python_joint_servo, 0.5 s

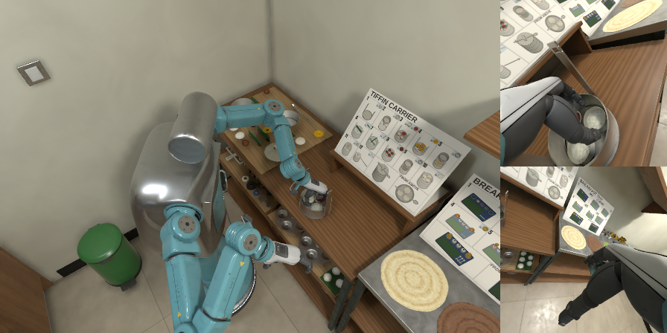R joints 64 75 -15 140 81 -102 53, 401 -313 1052, 0 0 -100, 100 0 0, 96, tips 15 -12 123, 21 106 124, 4 106 125. L joints 86 31 -96 109 34 -72 96, 536 69 806, 1 -16 -99, -100 -7 0, 36, tips 15 -12 124, 15 -81 126, 7 -44 74. Torso joints 226. Base. Camera 393 -703 1947, -10 65 -75, 99 5 -9
right.servo_j([1.115, 1.301, -0.268, 2.440, 1.406, -1.775, 0.925])
right.gripper.move(0.096)
right.move_thumb(0.015, -0.012, 0.123)
right.move_index(0.021, 0.106, 0.124)
right.move_middle(0.004, 0.106, 0.125)
left.servo_j([1.495, 0.544, -1.674, 1.900, 0.599, -1.258, 1.675])
left.gripper.move(0.036)
left.move_thumb(0.015, -0.012, 0.124)
left.move_index(0.015, -0.081, 0.126)
left.move_middle(0.007, -0.044, 0.074)
torso.move(0.226)
base.move(0.000, 0.000, 0.000)

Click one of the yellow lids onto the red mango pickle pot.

left.servo_j([1.705, 0.567, -1.564, 1.994, 0.864, -1.398, 1.608])
left.move_index(0.015, -0.082, 0.126)
